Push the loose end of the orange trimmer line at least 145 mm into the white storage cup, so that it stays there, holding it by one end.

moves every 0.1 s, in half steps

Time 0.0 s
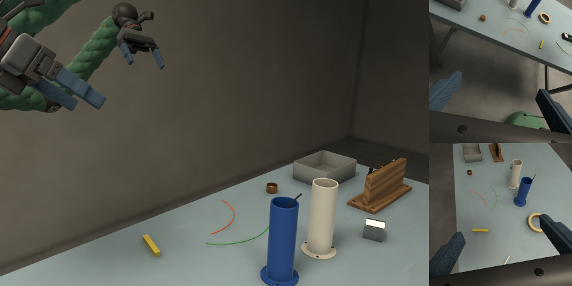C518 R450534405569564535559479422110e423472506 L447542579541567438429480432110e334584651

R497498497 L499498499
Re489500512 L499496499
Re471480510
Re460466506
R497498497e456462505
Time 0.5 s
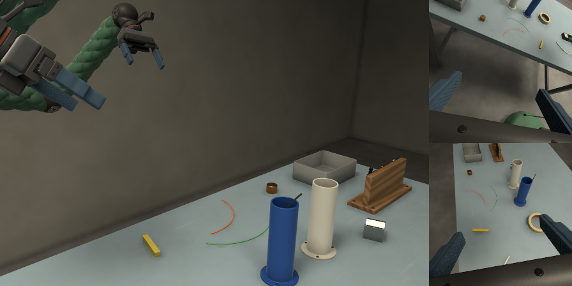C518 R450534405569564535559479422110e418466505 L447542579541566438429480432110e334584651

Re455464503
Re456466502 L500498497
Re455466498
R499498496500500500460e456466496
R502510490501500501460e470466481
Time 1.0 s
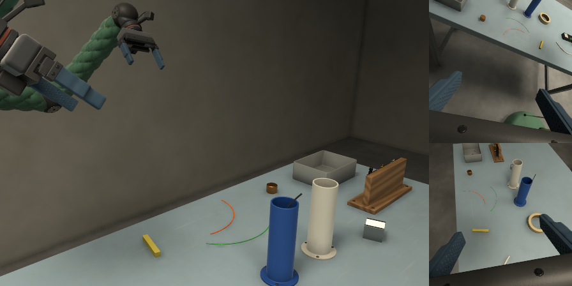C518 R450535405569564535559479422108e405453501 L447542579541566437429480432110e334584651

R509528483504498502460e502478466
R518550475505496506460e545502457
R529570469505494512460e575524454
R538586474503494516460e586540461
R543594482503496516460e585554472
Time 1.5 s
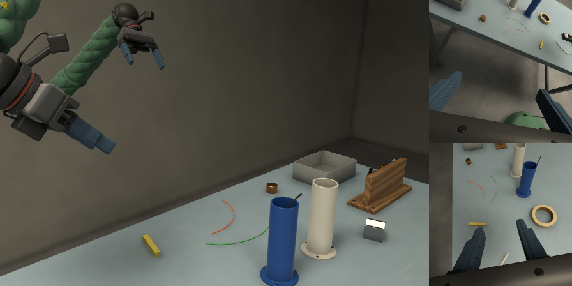C518 R457552400561568540564487424036e417453487 L447542579541567438430480432110e335584651

R547594498502496517477e577564493
R547590514500496518500e566570513
R549582531499498520500e549574542
R549578542496500520500e532576563
R551572556493500519500e516578580
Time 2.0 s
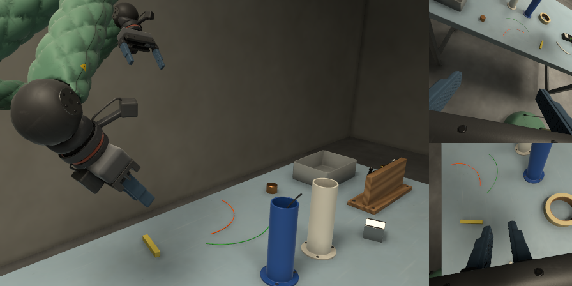C518 R471576407547578541567499426024e432469490 L447542578541567438429480432110e334584651

R548562565492500521500e501576591
R547556570490502522500e488576600
R547554573486504523500e476578602
R544548576485504525500
R544546579483504523500
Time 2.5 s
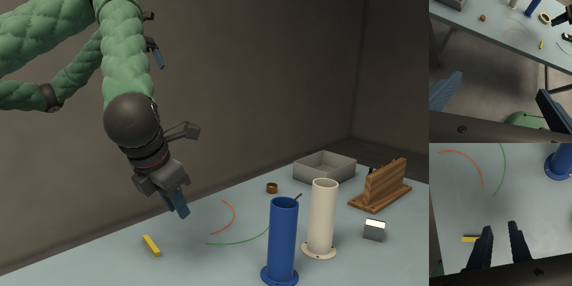C518 R484591427529591530565505424024e428487514 L447542579541567438429480432110e334583651

R543544580482506525500
R543546580480506526500e458548570
R543548577477506526500e463504536
R541552573476506527500e475484511
R538552560478506523500e493492501
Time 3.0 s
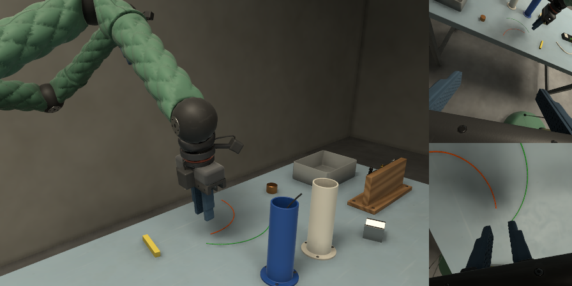C518 R495605448507599509559504419024e418494527 L447542579541566438429480432110e334583651

R533552543482506516500e508516503
R524546524488504511500e518534505
R515540508491502505500
R507524499
R500508497499500501500
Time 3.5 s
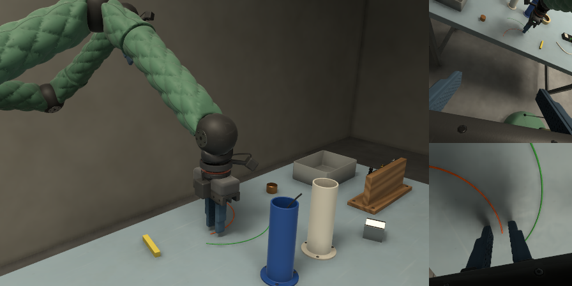C518 R500615453500600500557500418024e420498528 L447542579541566437430480432110e334583651

R499498496500500500500
hold
R500498497
R500502497
R499506496
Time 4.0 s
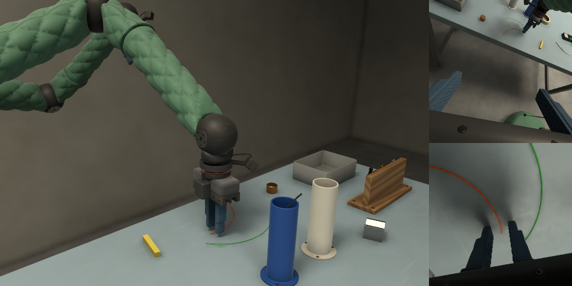C518 R500616453500600500557500418024e420498528 L447542579541566438429480432110e334583651

R497506497
R497506497
R497506497
R499506496
R500506497
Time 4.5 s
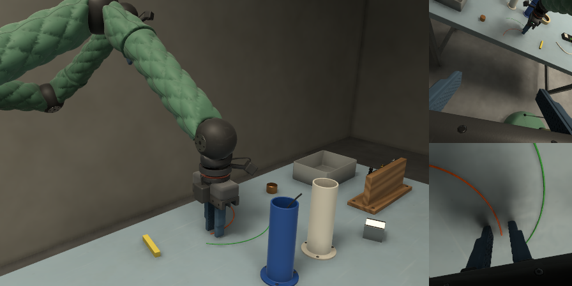C518 R500618452500600500557500418024e421499528 L447542579541566438429480432110e334583651

R500506497
R499504499
R499498499
hold
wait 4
R499498496500500500476
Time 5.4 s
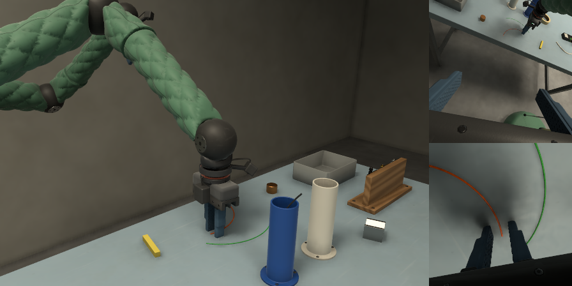C518 R500618453500600500557500418024e421500528 L447542579541566438429480432110e334583651

hold
hold
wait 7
R499498496
hold
hold
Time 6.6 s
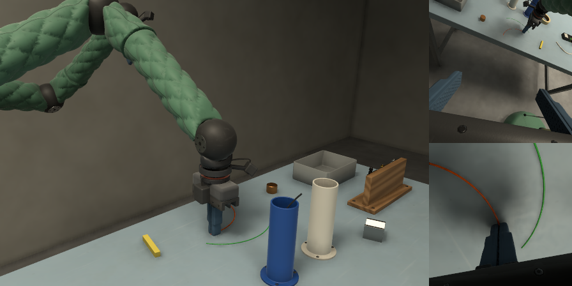C518 R500618452500600500557500418000e421500528 L447542579541566438429480432110e334583651

hold
R504486496
R512470495
R522452491500502500500
R530438489496506501500
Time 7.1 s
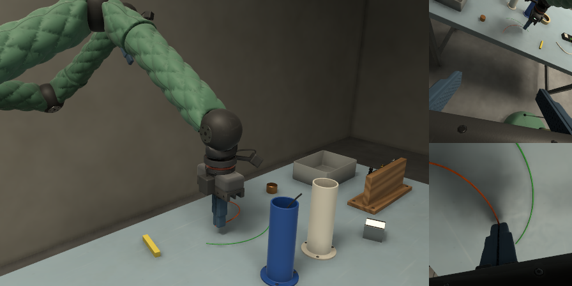C518 R503611451500600499556500417000e421498528 L447542579541566438429480432110e334583651

R540422485490514504500
R549412486481522506500
R552408483477526507500
R552410483473526506500
R548414481471522504500
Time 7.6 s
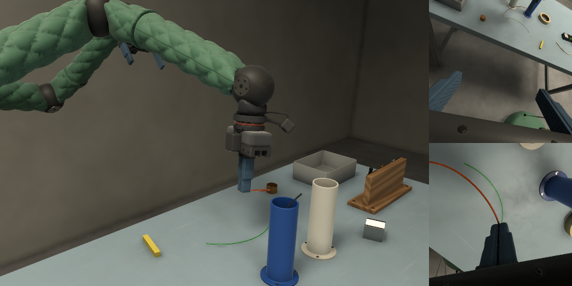C518 R516588448493598481538485409000e420501529 L447542579541566438429480432110e334583651

R546416480470520503500
R544422480467518500500e521544503
R541428479465516500500
R538432482465514500500
R535436482465512500500
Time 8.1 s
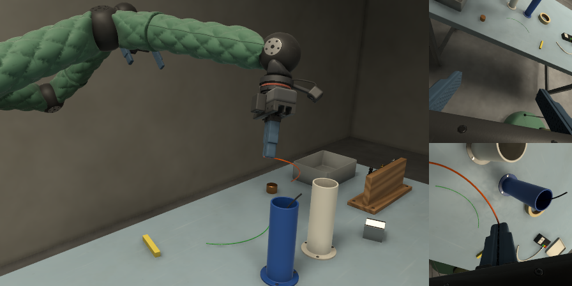C518 R528568444488588454525458413000e424510531 L447542579541566438430480432110e334583651

R531440480465508500500
R528442480463508498500
R528446480463506498500
R526448482463506498500
R524450481463506498500
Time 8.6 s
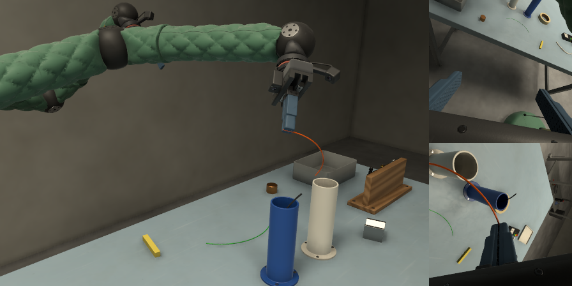C518 R535553440485568428518431430000e428523532 L447542579541566438429480432110e334583651

R521452481463506498500
R518452478462504499500
R517452477463504498500e523556487
R513454475463504498500e526556484
R504454472463504498500e525562486
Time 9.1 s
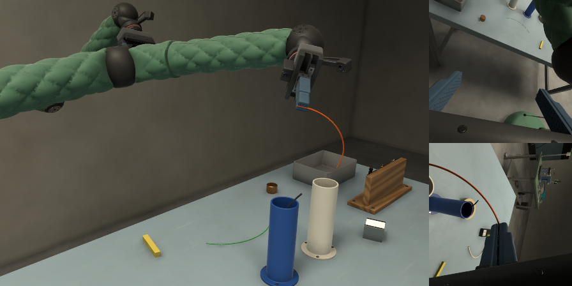C518 R540540436483541410514411457000e432535530 L447542579541566438429480432110e334583651

R489468473466504498500e510562496
R477480475470502500500
R470494479479502500500
R468502483489502499500
R479506489
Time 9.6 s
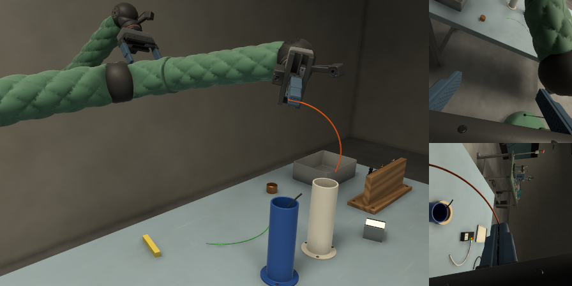C518 R534538431482523405512404474000e430546533 L447542579541566437429480432110e334583651

hold
hold
hold
hold
R499510501498500504500
R498520504498498507500
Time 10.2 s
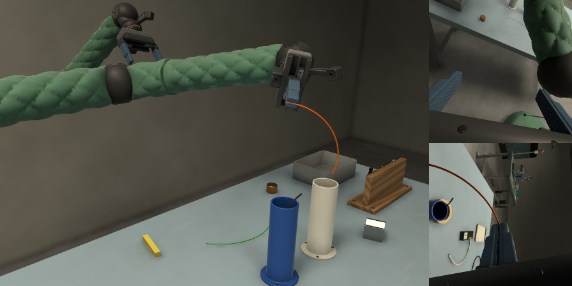C518 R534539431481522404514404475000e430547533 L447542579541566438429480432110e334583651

R501532507501498513500
R504540507502496517500
R511550503503496521500
R518554500503496521500
R521554497503498521500
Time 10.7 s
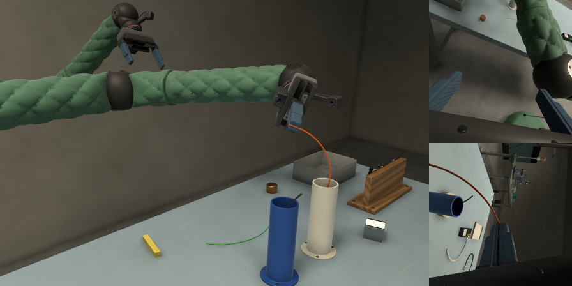C518 R537552433481520404531408474000e430552533 L447542579541566438429480432110e334583651

R524556497502496523500
R523554498502496520500
R521554500503498519500e525522474
R518554500502498517500e525524474
R517554501499498514500e521536476
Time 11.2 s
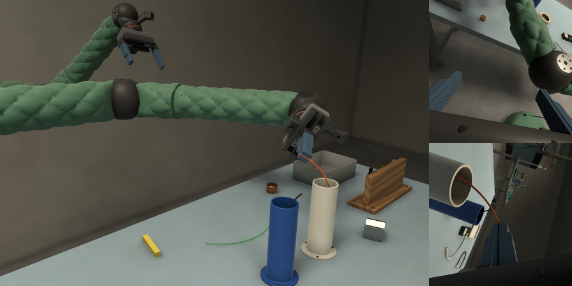C518 R543567434479518404547416474000e434557529 L447542579541566438429480432110e334584651

R513550499498498513500e520536477
R510538499498498510500
R507526499501498507500
R504520499501500504500
R501510499500500503500
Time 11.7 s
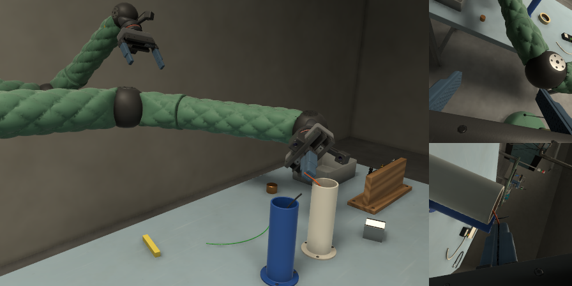C518 R545576434479515403554419476000e436562527 L447542579541566438429480432110e334583651

R500502497
hold
hold
R497498497500500500540
R497498497500500500540
R500498497500500500540
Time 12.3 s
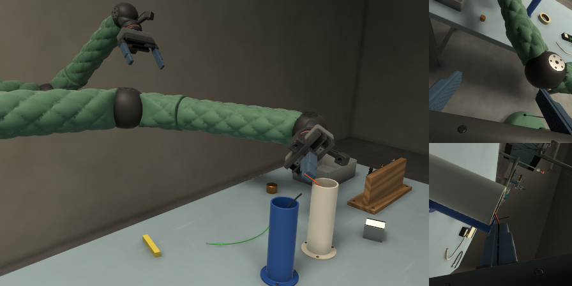C518 R545576434479515403554419476009e436563527 L447542579541566438429480432110e334583651

R500498497501500499540
R497498497501500499529
R497498497
hold
hold
R500498500
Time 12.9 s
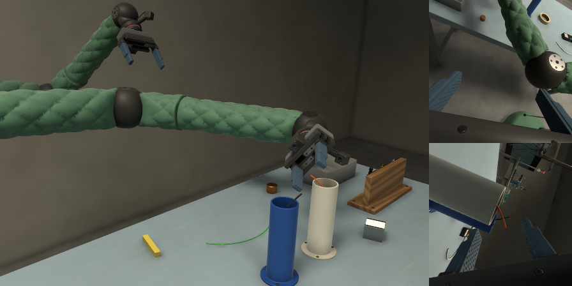C518 R545576434479515403554419476060e436563527 L447542579541566438429480432110e334583651

R502492509
R505482520
R507466537
R511452552
R511440557
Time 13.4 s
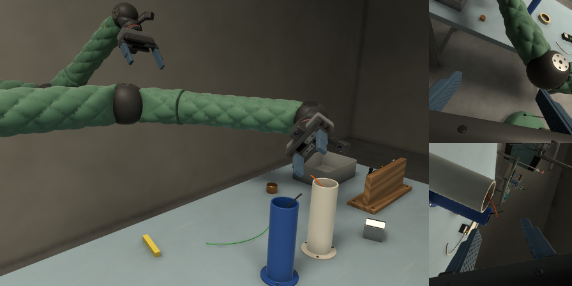C518 R547570443479515403554419476060e435559528 L447542579541566438429480432110e334583651

R511430554
R509428546
R507432534
R505450520e516478482 Le506508495
R502468509
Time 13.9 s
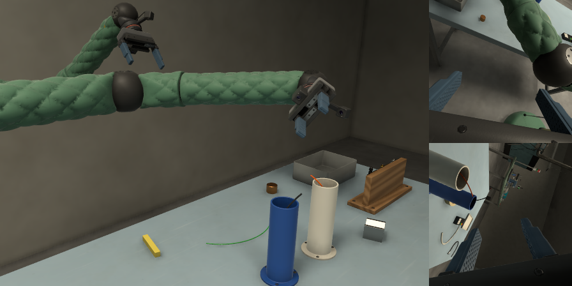C518 R549553454479515403554419476060e435551528 L447542579541566437429480432110e334583651

R501484501
hold
hold
R497498497
hold
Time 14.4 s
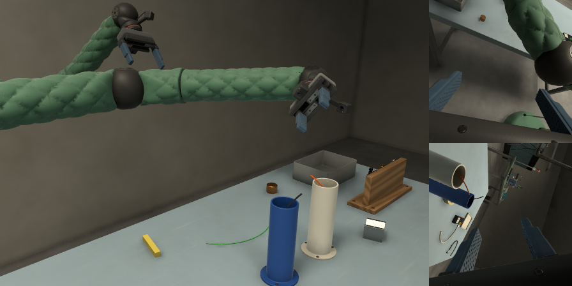C518 R550551455479515403554419476060e436549528 L447542579541566438429480432110e334584651

hold
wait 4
R497498497
hold
hold
hold
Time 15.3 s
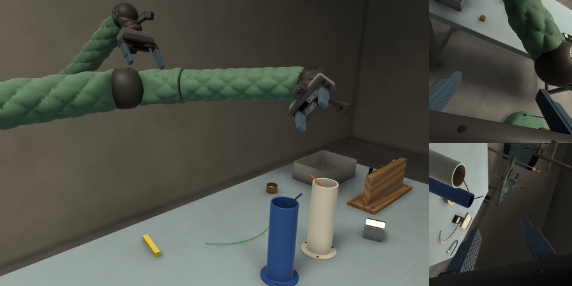C518 R549551455479515403554419476060e435549528 L447542579541566438429480432110e334584651

hold
hold
hold
hold
hold
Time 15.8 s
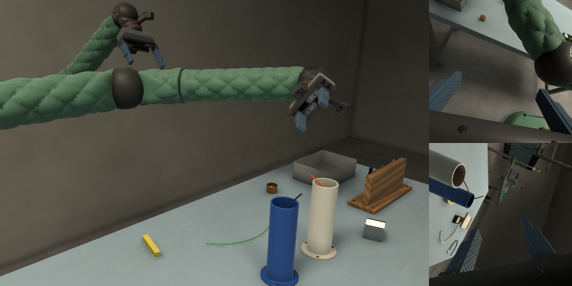C518 R549551455479515403554419476060e435549528 L447542579541566438429480432110e334584651

done
